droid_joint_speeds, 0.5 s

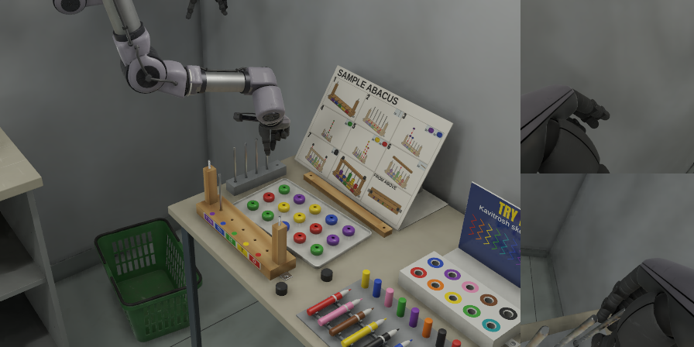R joints 6 0 73 37 -64 -73, 438 -169 99, 0 2 -100, 49 87 2, 11, tips 15 34 124, 22 61 125, 5 60 125, -11 40 65, -27 37 59. L joints -10 19 121 13 -73 10, 425 338 315, 0 0 -100, -100 0 0, 96, tips 15 12 123, 26 -105 124, 5 -106 125, -16 -106 122, -40 -102 103. Torso joints 733. Base. Camera -143 -1648 1073, 29 78 -55, 93 -36 0

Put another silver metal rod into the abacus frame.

[0.04, 0.00, -0.14, 0.04, 0.08, -0.07, 0.87, 0.000, -0.012, 0.003, 0.000, 0.002, 0.002, 0.000, 0.005, 0.003, 0.000, 0.000, 0.004, 0.000, 0.000, 0.003, 0.00, 0.00, 0.00, 0.00, 0.00, 0.00, 0.00, 0.000, 0.000, 0.000, 0.000, 0.000, 0.000, 0.000, 0.000, 0.000, 0.000, 0.000, 0.000, 0.000, 0.000, 0.000, 0.000, 0.000, 0.000, 0.000]
